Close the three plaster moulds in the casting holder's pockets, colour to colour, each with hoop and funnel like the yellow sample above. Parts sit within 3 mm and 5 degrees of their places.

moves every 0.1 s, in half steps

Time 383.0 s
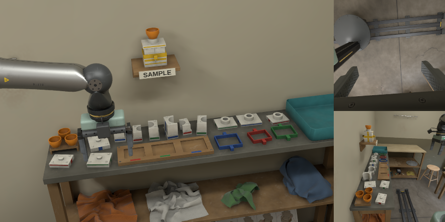C529 R452663475500600500599500513110e362600470

R500500500500500500494
R494504508
R485512521500502500500
R472524539500504500500
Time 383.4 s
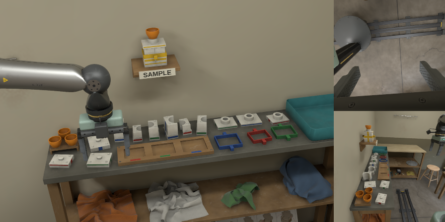C529 R450665479500600500599500512104e361599470

R460534555500506500500
R449542569500506500500
R441548578500506500500
R438550581500508500500
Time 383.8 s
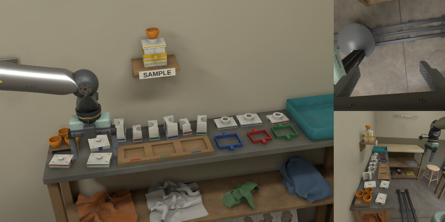C529 R438675494500600500600500507104e354599469

R439550584500508500500
R439552584502506501500
R437552583502506501500
R437550583500508500500
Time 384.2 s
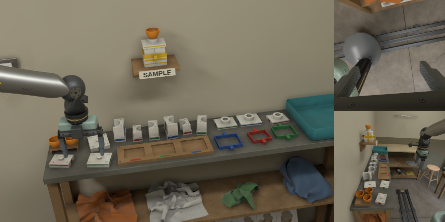C529 R424686513500600500600500501104e350598469

R437550586500508500500
R439552584502508501500
R439552584502508501500
R439550584500508500500
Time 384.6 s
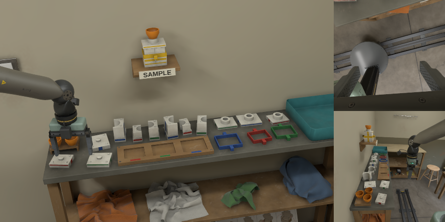C529 R410698532500600499600500495104e353599473

R439552584500506500500
R437552583502506501500
R437550583502508501500
R440550582502508501500
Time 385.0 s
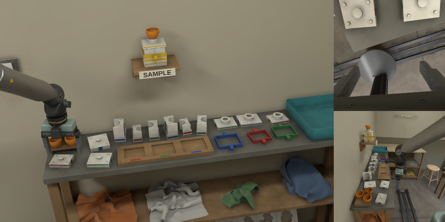C529 R397709550500600499599500489104e358600483

R439550584502506501500
R443546577501506498500e526520559
R452542566501506498500
R463532550502506501500
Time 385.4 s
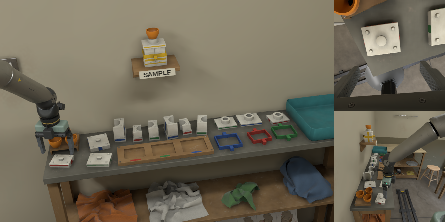C529 R385719566500600499599500484104e364605496

R472522534
R486510519
R494504508
R499500502
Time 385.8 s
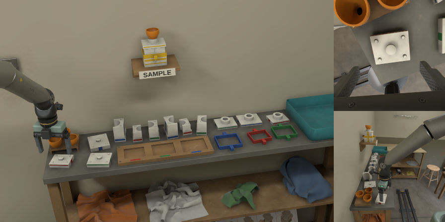C529 R382721570500600500599500483104e365606501

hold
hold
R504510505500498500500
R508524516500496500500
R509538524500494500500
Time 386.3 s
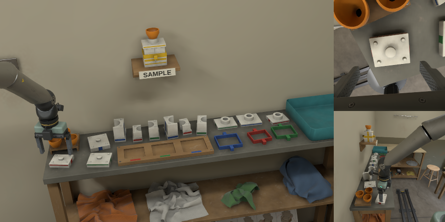C529 R383724571500600500599500485104e366608503

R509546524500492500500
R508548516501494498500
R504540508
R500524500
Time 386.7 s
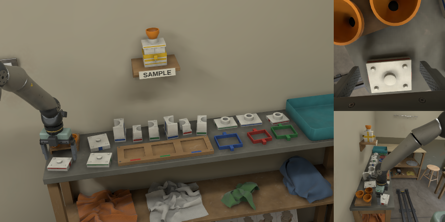C529 R384734575500600500599500489104e370612511

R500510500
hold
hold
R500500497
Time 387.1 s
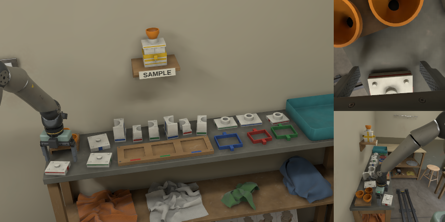C529 R384735575500600500599500489104e370613512

R499500484
R497500470
R494500464499498502500
R494498464
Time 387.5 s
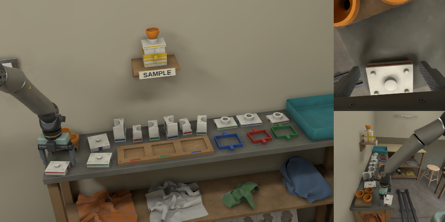C529 R384735569500600500599500490104e369611509

R496500465
R497500470
R499500484
hold
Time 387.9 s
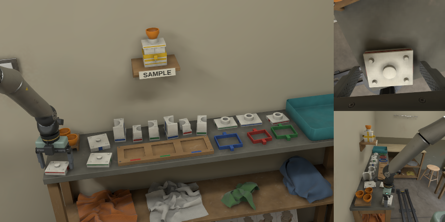C529 R383735564500600500599500490104e368609505

hold
R500500500500500500466
hold
hold
hold
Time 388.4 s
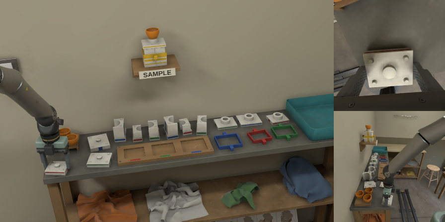C529 R383735564500600500599500490080e368609505

R500496500
R500482500
R500466503500498500500
R510462517500484500500
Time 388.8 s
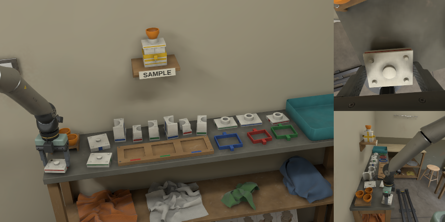C529 R383731564500600500600500490079e367608503

R516464532500470500500
R517472535500470500500
R514480528500476500500
R508492516500486500500
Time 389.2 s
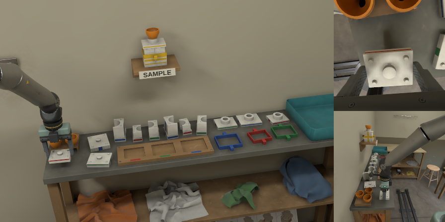C529 R386725570500600500599500511079e369608503

R502498507500494500500
hold
hold
hold
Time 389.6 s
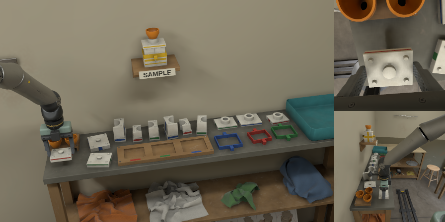C529 R387725571500600500599500514079e369609504

B500494500
B500483500
B500470500
B501459500
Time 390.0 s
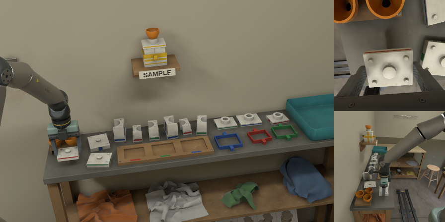C529 R396724572500600500599500514079e376608504

B501450500
B500444500
B500439500
R500500500 B501437500
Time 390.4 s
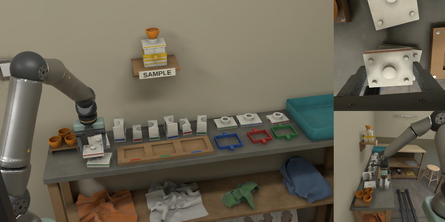C529 R418725575500600500599500514079e400608508

B501437500
B500440500
B500446499
B500454499
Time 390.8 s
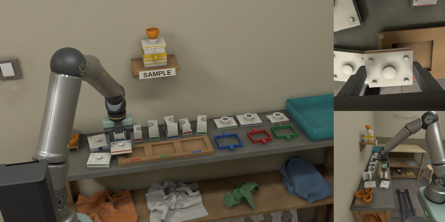C529 R447725579499600500599501514079e426608511

B501463500
B501474500
B500486500
hold
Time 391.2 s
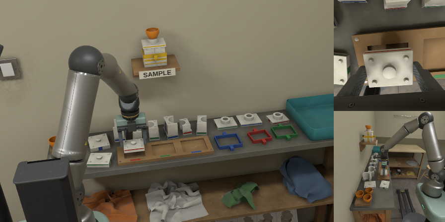C529 R457725581499600500599501514079e439609513

hold
hold
hold
hold
R500510500
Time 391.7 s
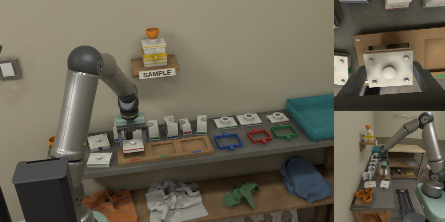C529 R456725581500600500599500514079e438608513

R502522501
R502528501500498500500
R502526501
R500524500
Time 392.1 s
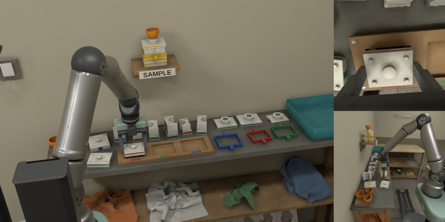C529 R456730581500600500599500514079e440610516

R500522500
R500514500
hold
hold
R500500500
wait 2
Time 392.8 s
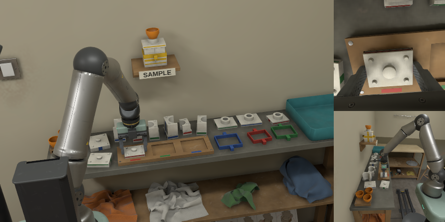C529 R456733581500600500599500514079e441611518

hold
R500500500500500500531
hold
hold
hold
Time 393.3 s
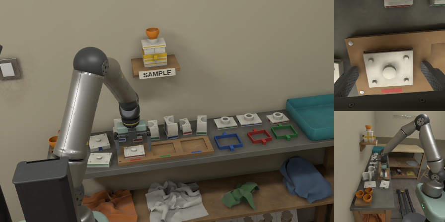C529 R456733581500600500599500514110e441611518

R500494500
R500482500
R496470499
R481466496500502500500
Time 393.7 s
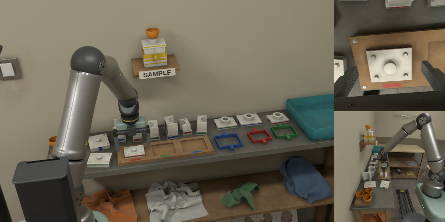C529 R456728581500600500599500514110e440610516

R460470490500506500500
R437484484500510500500
R420494481500512500500
R408496477500514500500
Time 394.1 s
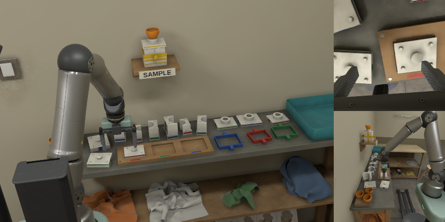C529 R441725577500600500600500506110e432606511

R409496476500514500500
R421496479500512500500
R437496484500510500500
R455498490500506500500
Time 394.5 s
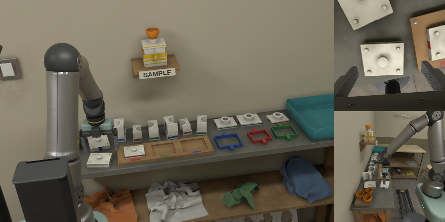C529 R425724573501600500600499498110e424604507

R473500493
R488500496499502502500
hold
R502500501500500500500
hold
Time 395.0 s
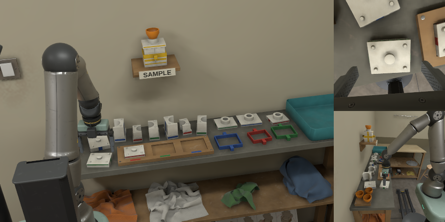C529 R422724572500600500600500496110e423603506

hold
R499514504500502500500
R500528507500504500500
R500536507
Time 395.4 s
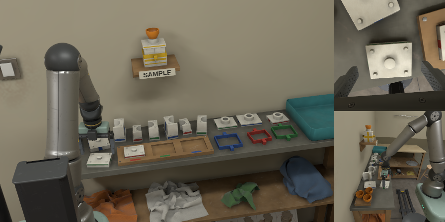C529 R422728573500600500600500495110e424604509

R502538504500502500500
R502536501
R500526500
R500512500
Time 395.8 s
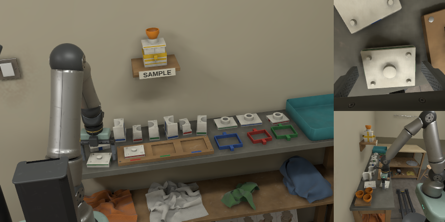C529 R422735574500600500600500494110e425607515

R500504500
hold
R500500500
R500500500500500500468
hold
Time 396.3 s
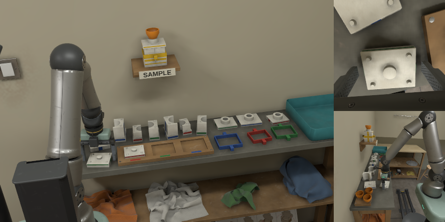C529 R422735574500600500600500494099e426607515

hold
hold
R500498500
R502482501
R504462501
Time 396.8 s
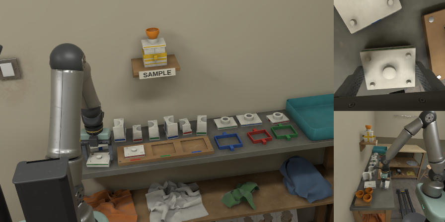C529 R422734574500600500600500494087e425606514

R516446502500498500500
R532440506500496500500
R558456512500494500500
R580478516500492500500
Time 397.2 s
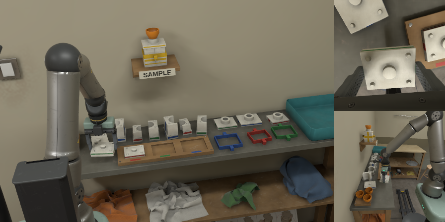C529 R430722575500600500600500497087e426604507

R600492519499492502500
R612496520500492500500
R616498521500492500500e553518519
R616498521501490498500
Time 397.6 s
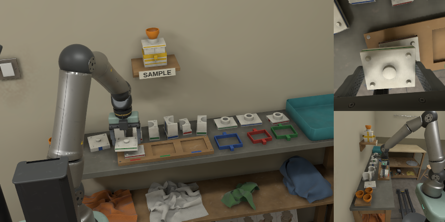C529 R453721579499600500600501503087e435607511

R619498520501490498500
R613500521501492498500
R599514518500492500500
R577530514500492500500
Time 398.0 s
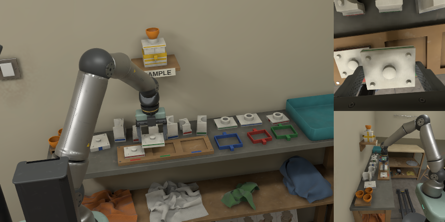C529 R476721583500600500600500510087e447612516

R550534509501494498500
R526528504
R509514501
R502504501
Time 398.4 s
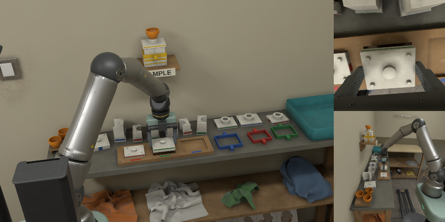C529 R485728585500600500599500513087e452617519

hold
hold
R499508502498498499500
R497518500498496499500
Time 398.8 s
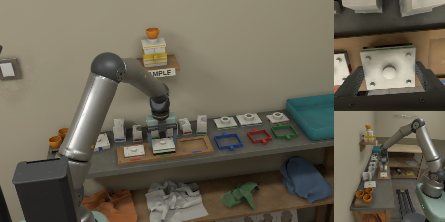C529 R485730585501600500599499514087e452617520

R500522500
R501520498
R500512500
R500504500
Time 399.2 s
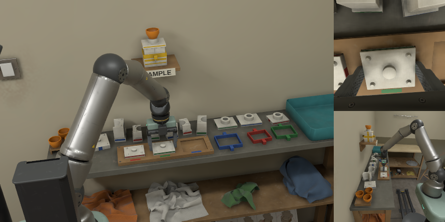C529 R485733585500600500599500515087e453618521

hold
hold
R500502500500500500523
hold
hold
